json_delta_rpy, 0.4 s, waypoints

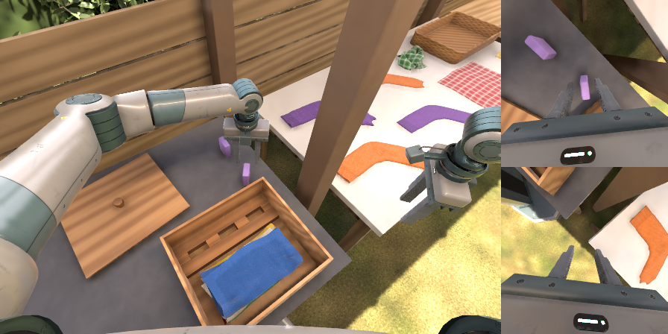R 395 -382 208, 0 0 -100, 95 -30 0, 50. L 634 10 92, 0 0 -100, -7 -100 0, 50. Base. Head 0 54. Camera 129 -3 754, 58 0 -81, 0 -100 0

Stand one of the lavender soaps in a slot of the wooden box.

{"right": {"position": {"x": -0.2, "y": -0.2, "z": 0.1}}, "left": {"position": {"x": -23.0, "y": 4.2, "z": 1.1}, "rotation": {"roll": 0.0, "pitch": 0.4, "yaw": 0.0}}, "base": {"forward": -0.1, "left": -0.1, "turn_left": 0.0}, "head": {"pan": -0.1, "tilt": 0.0}}
